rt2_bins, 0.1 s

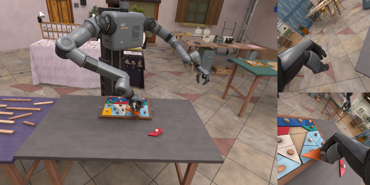R 422 -176 81, 0 0 -100, 14 99 0, 8, tips 17 34 123, 25 59 125, 6 58 125, -14 43 56. L 532 440 151, 1 0 -100, -96 -28 -1, 27, tips 17 -25 123, 25 -68 125, 6 -69 125, -13 -40 67. Base. Camera 1042 -734 674, -64 60 -49, 66 75 6

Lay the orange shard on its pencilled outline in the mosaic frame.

0 121 132 128 128 128 157 255 128 128 128 128 128 128 128 128 128 128 128 128 128 128 128 128 128 128 184 128 128 128 128 128 128 128 128 128 128 128 128 128 128 128
